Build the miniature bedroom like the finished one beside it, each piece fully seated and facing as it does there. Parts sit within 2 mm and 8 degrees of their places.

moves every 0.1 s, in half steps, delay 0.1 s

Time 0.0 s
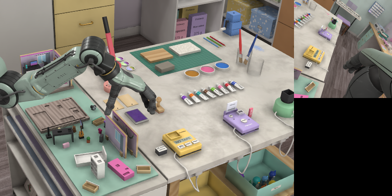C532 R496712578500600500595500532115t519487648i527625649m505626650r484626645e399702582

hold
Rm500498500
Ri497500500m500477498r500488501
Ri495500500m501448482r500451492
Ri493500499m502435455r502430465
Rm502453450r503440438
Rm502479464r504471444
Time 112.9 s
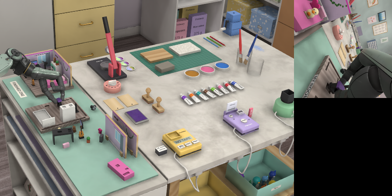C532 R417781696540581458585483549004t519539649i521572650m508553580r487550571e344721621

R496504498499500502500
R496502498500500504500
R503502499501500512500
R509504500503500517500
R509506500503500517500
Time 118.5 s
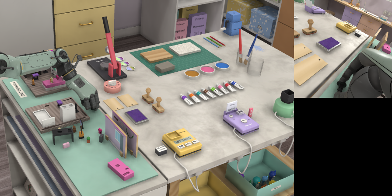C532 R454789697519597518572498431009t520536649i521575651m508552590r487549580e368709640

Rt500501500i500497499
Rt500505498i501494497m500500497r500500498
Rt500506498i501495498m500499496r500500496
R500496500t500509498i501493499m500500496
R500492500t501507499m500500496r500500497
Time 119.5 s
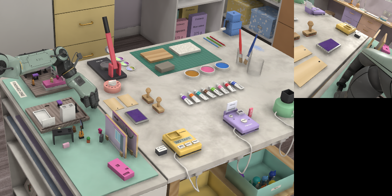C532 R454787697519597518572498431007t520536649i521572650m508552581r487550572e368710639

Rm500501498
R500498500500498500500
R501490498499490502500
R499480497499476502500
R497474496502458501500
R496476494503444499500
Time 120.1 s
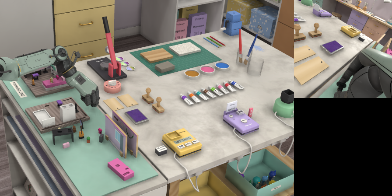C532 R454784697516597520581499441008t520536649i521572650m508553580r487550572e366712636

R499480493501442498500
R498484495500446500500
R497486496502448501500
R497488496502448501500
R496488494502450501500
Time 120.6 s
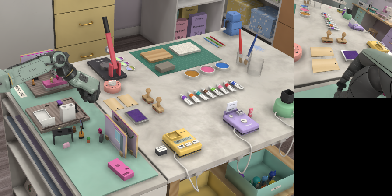C532 R452779696503597525600499490008t520536649i521572650m508553580r487550572e359719621

R495490493502452501500
R496492496500452500500
R496492496500452500500
R496494496500450500500
R494494495500450500500
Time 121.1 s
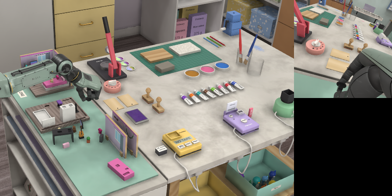C532 R450776695490597523591499541008t520536649i521572650m508553580r487550572e360720615

R494494495501450503500
R494492495501448503500
R493494496500444500500
R491496496500442500500
R490496493499438502500
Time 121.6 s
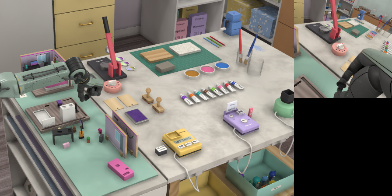C532 R448775693480597515559500581008t520536649i521572650m508553580r487550572e370717616

R487494494499432502500
R487494494497428501500
R484494492497422501500
R480492490496416503500
R479492489496422503500
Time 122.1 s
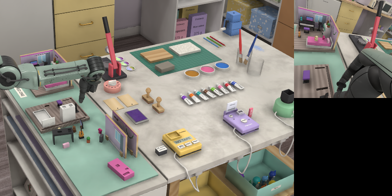C532 R443773690475597497492501600008t520536649i521572650m508553580r487550572e389706624

R479492489497432501500
R479498489499450502500
R480504490499470502500
R487506491497486501500
R496504496
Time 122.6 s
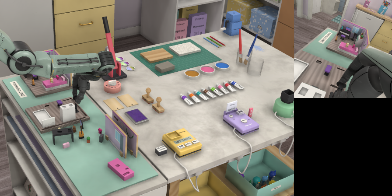C532 R438773687478597487453501588008t520536649i521572650m508553580r487550572e397698630

hold
hold
R501504503498502499500
R498508504496502498500
R499508502
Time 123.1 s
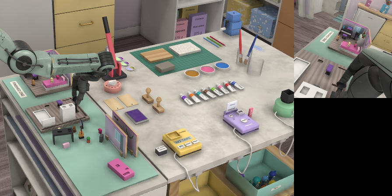C532 R438774687478596486454502589008t520536649i521572650m508553580r487550572e397697631

R499506502
R500506500
R500508500
R500508500
R500506500
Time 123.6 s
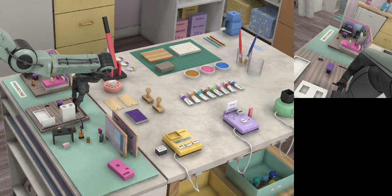C532 R438776688478596485454503589008t520536649i521572650m508553580r487550572e397697631

hold
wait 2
Rt500504499i500497499
Rt500499500i500499500
Ri500501500
Rt500499500
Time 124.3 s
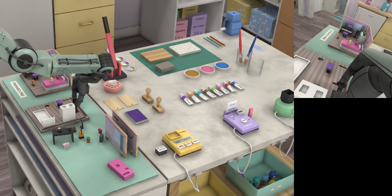C532 R438777688478596485454503589008t520535649i521572650m508553580r487550572e398696631

Ri500501500
Rt500499500i500501500
Rt500495500i499506500m500500501
Rt500494500i499508500m500499504r500499504
Rt500497500m500499506r500499506
Rt500501500i499503500m500499506r500499506
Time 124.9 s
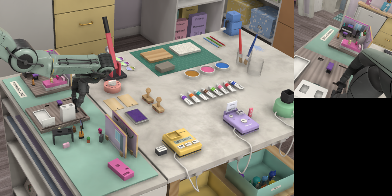C532 R438777688478596485454503589018t519529649i520580651m508552583r487549575e398697631

Rm500500505r500500504
Rr500500502
R500496500m500500503
R500488500m500500502
R498488499r500500501
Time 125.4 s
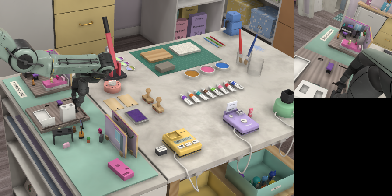C532 R438775688478596485454503589016t520531649i520581651m508552589r487549579e397697631

R498494499
R500498500
hold
hold
R502480492t500498499i500501499
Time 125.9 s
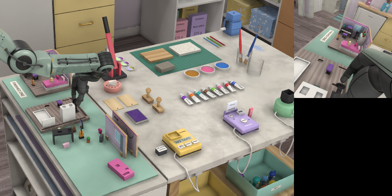C532 R438775687478596485454503589016t520531649i520581651m508552589r487549580e397697631

R503460481500502500500t500495499i500505499
R503458462502506496500t500492500i500508500
R505466445503512495500t500490500i499511500
R505470436504516493500t500491500i499509500
R511476420505522489500
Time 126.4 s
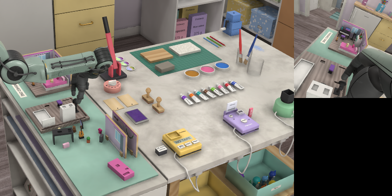C532 R440765678481597488460503592030t519522649i520591650m508552590r487549580e391704624

R515484407506526487500
R519488398506532483500
R526490394504538479500
R530492394503540477500
R535492399501542476500
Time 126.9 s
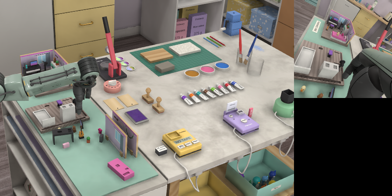C532 R447761650498600499493501600036t519518648i519595650m508552590r487549580e372717604

R539492403499544475500
R544492408497544474500
R551494411495544473500
R554496413493544474500
R560502416490544475500
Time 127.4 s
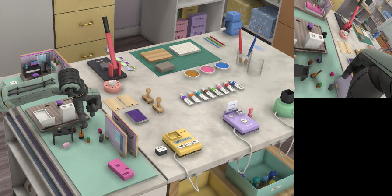C532 R459759627518598495530500595036t519518648i519595650m508552590r487549580e362721598

R566508421488542474500
R569518425487542476500
R572526426487540478500
R576542433486536479500
R574558441487532482500
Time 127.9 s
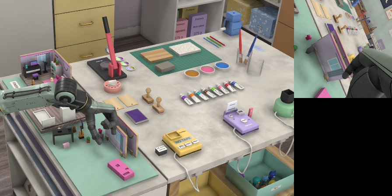C532 R478763605532592475564499577036t519518648i519595650m508552590r487549580e359722597

R558570455488524488500
R539574470491516491500
R521568484496508494500
R510552494
R502532496
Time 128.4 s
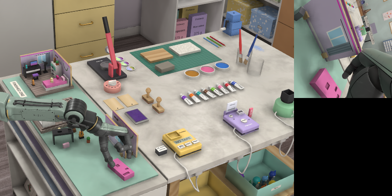C532 R490781595533587464576498565036t519518648i519595650m508552590r487549580e365720596

R500512500498500499500
R500502500
hold
hold
R500508500
R498518499501502498500
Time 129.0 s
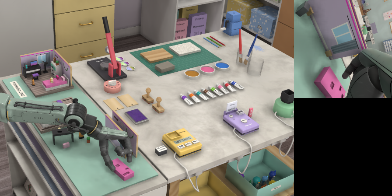C532 R490784595534587463576498565036t519518648i519595650m508552590r487549580e366720596

R497522501
R499520502
R500512500
hold
R500500500
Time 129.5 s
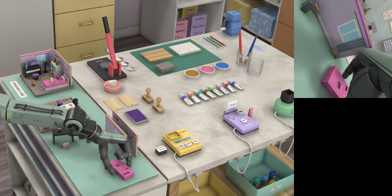C532 R490788595534586463576498565036t519518648i519595650m508552590r487549580e366720597

hold
Rt500501500i500499500
Rt500505500i500496500
Ri500495500
Rt500504500i500495500
Rt500504500i500495500
Ri500495500
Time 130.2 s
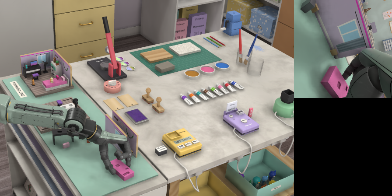C532 R490788595534586463576498565029t519522648i519590650m508552590r487549580e366720597

Rt500503500i500495500
Rt501500500i500498500
Rt501504499i501495499m500500498r500500498
Rt501507499i501493499m500500496r500500496
Rt500507499
R500496500t500508499i501493499m500500496r500500496
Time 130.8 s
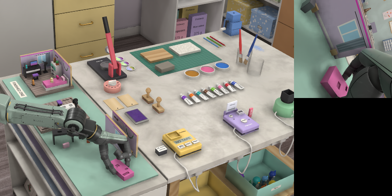C532 R490788595534586463576498565026t520524648i520586650m508552587r487549577e366720597

R500492500m500500496r500500497
R500490500m500500496r500500497
R500490500m500500496r500501497
R500492500
Rm500500496r500501497
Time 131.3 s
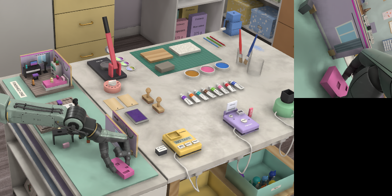C532 R490786595534586463576498565025t520525648i520586650m508552580r487550572e366720597

hold
Rm500501497r500501497
R500498500
R500482500
R500460500m500501499r500501499
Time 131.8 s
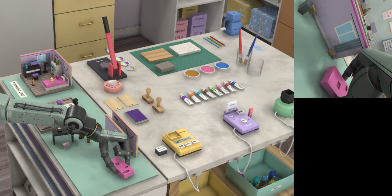C532 R490786595534586463576498565026t520525648i520586650m508553577r487551569e366720597

R496432503
R490410506
R467418530
R436442557500502500500
R413470575500504500500
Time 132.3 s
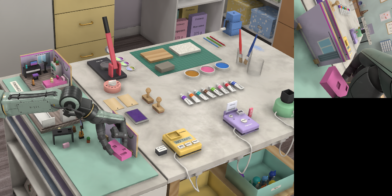C532 R483766602534586463577497564026t519525648i520586650m508554576r487552568e357722598

R407488583500504500500
R405500584500506500500
R405502583503506499500
R408502582503506499500
R412502579501506498500
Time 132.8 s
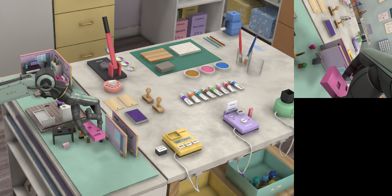C532 R459764622533586462580496560026t519525648i520586650m508554576r487552568e339724598

R416502574501506498500
R420502572503506499500
R422500571502506501500
R423500569502504501500
R424502567502504501500
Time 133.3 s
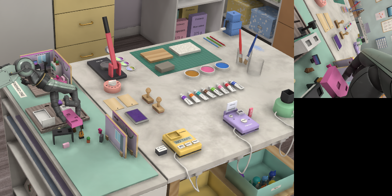C532 R437764642533586461583494555026t519525648i520586650m508554576r487552568e328724592

R425502565500504500500
R424502567500504500500
R423502569502504501500
R422508571
R422516571
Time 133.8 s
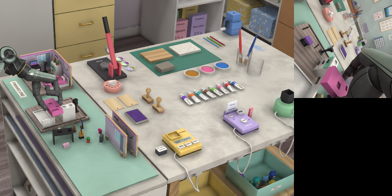C532 R415764661533586461585492552026t519525648i520586650m508554576r487552568e331724589

R443542552
R471566528
R488568510
R496550503
R500526500502500501500
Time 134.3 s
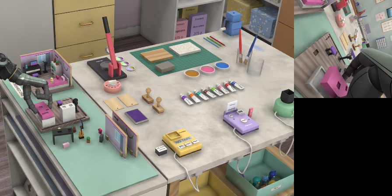C532 R405777670532586460585492552026t519525648i520586650m508554576r487552568e335724593

R500508500
hold
hold
R500504500t501508499i500493499
R500510500
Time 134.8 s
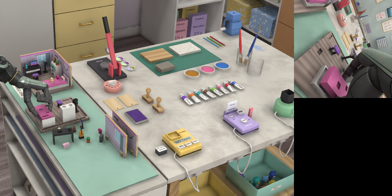C532 R405780670532586461585492552026t520525648i520586650m508554576r487552568e335724593

R500510500
R500506500
R497502501
R496502503499500502500
R499502502499500506500
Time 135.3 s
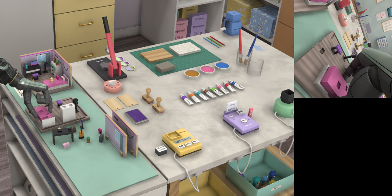C532 R404782671532586460585493552026t520525648i519587650m508554576r487552568e335724593

R503504499501502507500
R503506499499502506500
R503506499
R503504499499500502500
hold
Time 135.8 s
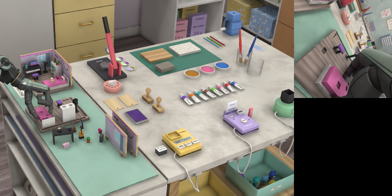C532 R405783671527587460586497551026t520525648i519587650m508554576r487552568e335724594

hold
Rt501505499i501494499
Rt500502500i500498500
Rt500499500i500501500
hold
Rt500499500i500501500
Rt500499500i500501500
Rt500497500i500503500
Rt500495500i500505500m500499504r500499503
Rt500496500m500499507r500497507
Rt500498500m500500507r500497508
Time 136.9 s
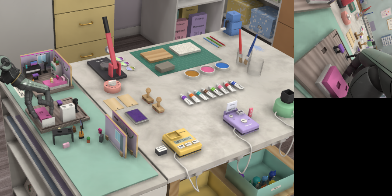C532 R405783671527587460586497551032t520521649i519591650m508554577r487551568e335724594

Rm500500507r500498508
R500494500m500500506
R500486500m500499505r500500503
R500484500m500500503
R500486500m500500502r500500501
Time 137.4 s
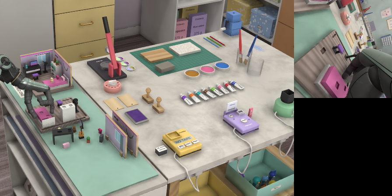C532 R405781671527587460586497551035t520519649i519593650m508552588r487548579e335724594

R500492500
hold
hold
R503476499t500502500i500498500
R511452496t500505500i500494500
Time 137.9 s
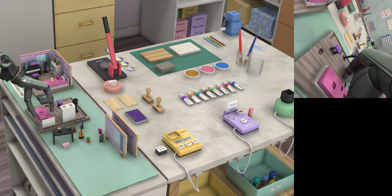C532 R405780671527587460586497551035t520519649i519593650m508553589r487548580e335724594

R538436487500498500500t500508500i501491500
R568434480501496498500t500510500i501489500
R593458475501492498500t500511500i501489500
R607490468499488497500t500510500i500494500
R614514467500488496500t499504500i500494500
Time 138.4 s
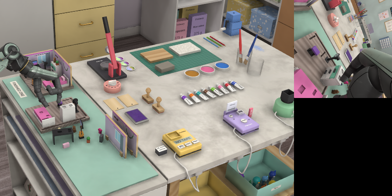C532 R419766667529588461584497554018t520529649i520581650m508553589r487548580e335724596

R614528467501486494500t499503500
R615534466501486494500t500500499
R618538465503488495500t501505499i501494499m500500498r500500498
R609542469503490495500t500501500i500499500m499500500r500501500
R593542475i500498499r500500501
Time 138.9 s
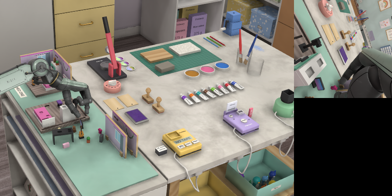C532 R451773657535587465577494564009t519536648i521575650m508553589r487548579e342724602

R563542482t500500501i500503500m500500501r500500501
R531540491i500502500
R513528497t500501500
R503512499
hold
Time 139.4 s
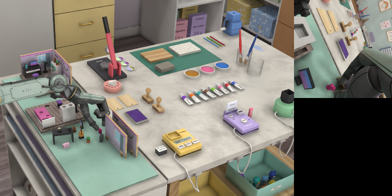C532 R467783653538587467575493566008t520537649i521575650m508553589r487548580e351723606

hold
R499512502
R498522504500498500500
R499522502
R500518500
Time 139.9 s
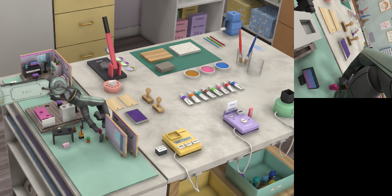C532 R466786653538586467575492566007t520537649i521575650m508553589r487548580e351723606

R500510500
hold
hold
Rt500502500i500499500
Rt500505500i500496500
hold
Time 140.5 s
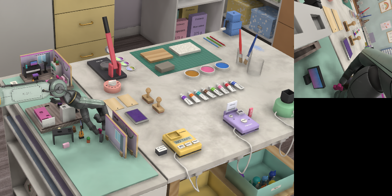C532 R466788653538586467574492566006t520538649i521575650m508553589r487548580e352723606

Rt500505500i500496500
Rt500504500i501496500
Rt500504500i501496500
Rt500504500i501496500
Rt500501500i499500500
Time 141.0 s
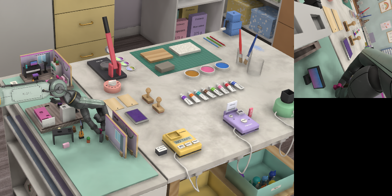C532 R466788653538586467574492566000t520544649i522569650m508553589r487548580e352723606

Rt500503499i500497499m500500498r500500498
Rm500500496r500500497
Rt500505499i501495499r500500496
R500496500m500500496r500500497
R500492500m500500497r500501497
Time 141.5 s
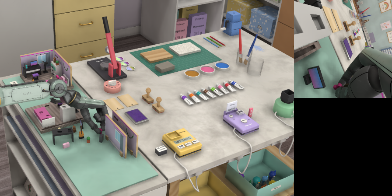C532 R466788653538586467574492566000t520545649i522568650m508553586r487548576e352723606

R500490500
R500490500
hold
hold
hold
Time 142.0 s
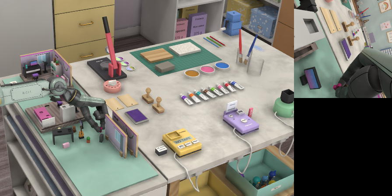C532 R466786653538587467574492566000t519545649i522568651m508553583r487549574e351723606

R486484502499498497500
R468468506499492497500
R441460511501476498500
R424458514502462496500
R428464511503456495500
